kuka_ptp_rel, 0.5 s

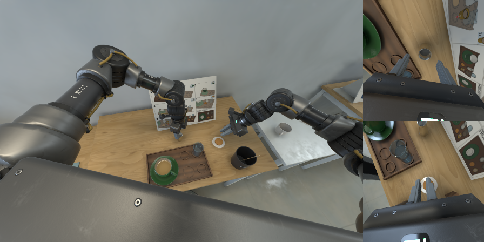R joints 67 37 -77 97 -69 4 44, 493 -141 998, -10 50 -86, 98 19 -1, 13. L joints 89 13 -118 99 -59 -4 74, 475 98 952, -1 -5 -100, 98 -19 0, 69. Torso joints 883. Base. Head 11 54. Camera 122 15 1569, 57 12 -81, 20 -98 0

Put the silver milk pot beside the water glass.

R: PTP_REL {A1 0.04, A2 -0.12, A3 -0.03, A4 -0.14, A5 -0.03, A6 0.00, A7 0.00}
L: PTP_REL {A1 -0.14, A2 0.25, A3 -0.09, A4 -0.36, A5 0.16, A6 0.08, A7 -0.58}
